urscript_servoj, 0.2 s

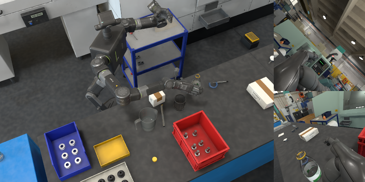R joints 95 39 -95 84 -116 29 -82, 659 -87 173, 25 77 -59, 96 -29 3, 96, tips 15 -37 106, 21 130 107, 4 131 108, -12 131 105, -31 125 84. L joints 73 42 -16 128 67 -56 113, 359 92 524, 7 -99 10, -96 -9 -25, 96, tips 15 12 123, 21 -106 124, 4 -106 125, -13 -107 122, -28 -104 102. Torso joints 384. Camera 752 -1236 1641, -24 53 -81, 93 36 -5
servoj([1.6496, 0.6808, -1.6621, 1.4671, -2.0159, 0.5070, -1.4283]) # right
rq_move(0) # right
set_thumb([0.015, -0.037, 0.106]) # right
set_index([0.021, 0.130, 0.107]) # right
set_middle([0.004, 0.131, 0.108]) # right
set_ring([-0.012, 0.131, 0.105]) # right
set_little([-0.031, 0.125, 0.084]) # right
servoj([1.2722, 0.7324, -0.2725, 2.2334, 1.1751, -0.9783, 1.9641]) # left
rq_move(0) # left
set_thumb([0.015, 0.012, 0.123]) # left
set_index([0.021, -0.106, 0.124]) # left
set_middle([0.004, -0.106, 0.125]) # left
set_ring([-0.013, -0.107, 0.122]) # left
set_little([-0.028, -0.104, 0.102]) # left
set_torso([0.384])

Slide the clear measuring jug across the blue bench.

servoj([1.7196, 0.8352, -1.6813, 1.6025, -1.9390, 0.5469, -1.5720]) # right
set_ring([-0.012, 0.130, 0.105]) # right
set_little([-0.030, 0.125, 0.084]) # right
